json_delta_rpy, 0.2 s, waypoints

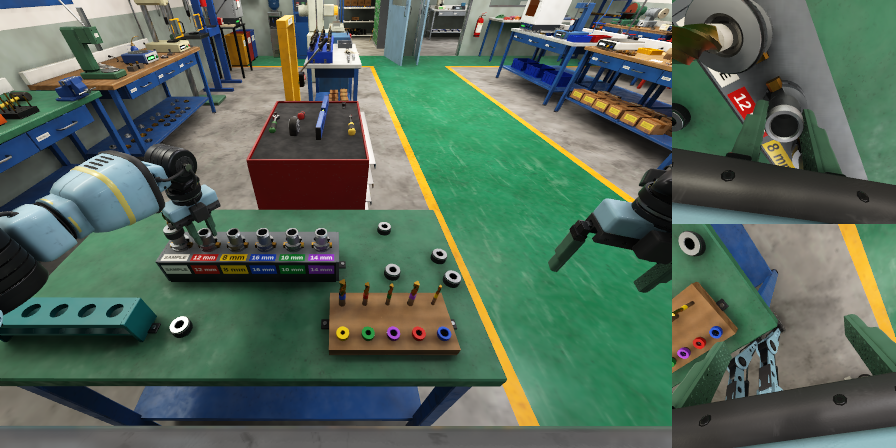R 355 -424 257, 1 0 -100, -33 -94 0, 110. L 577 337 122, 0 0 -100, 78 -63 0, 31. Base. Head 0 42. Camera 93 0 600, 74 0 -67, 0 -100 0

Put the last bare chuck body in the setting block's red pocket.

{"right": {"position": {"x": -0.3, "y": -0.1, "z": 0.0}}, "left": {"position": {"x": -0.1, "y": -0.1, "z": -0.4}, "rotation": {"roll": 0.0, "pitch": -0.1, "yaw": 0.0}, "grip": 0.19}, "base": {"forward": -0.2, "left": 0.0, "turn_left": 0.0}}
